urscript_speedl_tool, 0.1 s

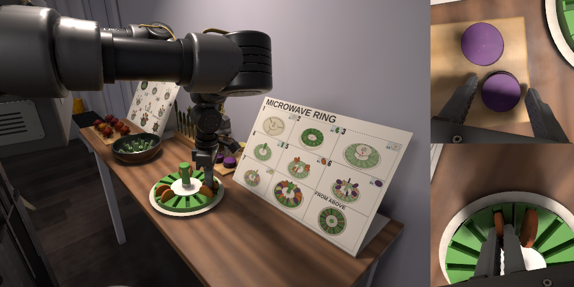R -34 447 667, 0 100 -1, -18 -1 -98, 6. L -7 454 868, 6 97 -23, -97 0 -26, 60. Base. Camera 497, -2 43 90, 100 4 0

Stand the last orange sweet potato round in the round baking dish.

speedl(in_tool([-0.003, -0.002, 0.004, 0.00, 0.00, 0.00]), a=5) # right
rq_move(241) # right
speedl(in_tool([0.000, 0.000, 0.000, 0.00, 0.00, 0.00]), a=5) # left
rq_move(116) # left
set_base([0.000, 0.000, 0.00])
